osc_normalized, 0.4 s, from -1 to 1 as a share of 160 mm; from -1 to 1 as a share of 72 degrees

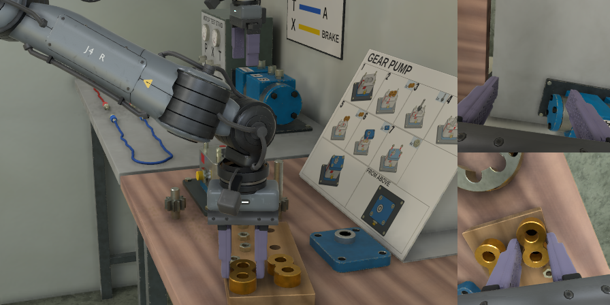R 240 -427 50, 0 0 -100, -95 32 0, 37. L 479 282 215, 0 0 -100, 0 100 0, 94. Base. Camera -37 -1259 500, 28 91 -31, 96 -29 0

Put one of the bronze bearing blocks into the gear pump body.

[0.010, 0.029, 0.133, 0.000, 0.000, 0.000, 1.00, 0.000, 0.000, 0.000, 0.000, 0.000, 0.000, -1.00, 0.000, 0.000, 0.000]
